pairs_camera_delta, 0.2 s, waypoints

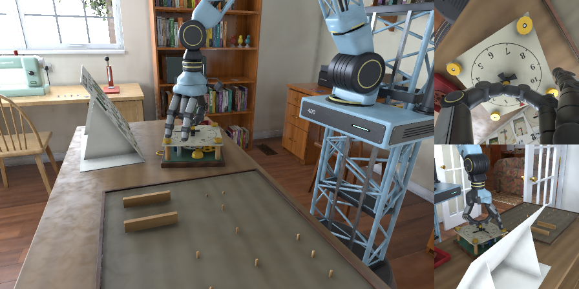R -79 -64 915, -2 93 38, -46 33 -83, 0, tips 0 -16 158, 30 95 176, 0 3 155, -30 95 176. Base. Camera 396, 2 -93 -38

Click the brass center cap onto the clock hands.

position x=-2 y=+0 z=-3 rotation rx=+0.0 ry=-0.1 rz=+0.1 thumb thumb_x=+0 thumb_y=+12 thumb_z=-6 index index_x=+0 index_y=-1 index_z=+0 middle middle_x=+0 middle_y=-7 middle_z=-2 ring ring_x=+0 ring_y=+0 ring_z=+0 | base forward=+0 left=+0 turn_left=+0.0
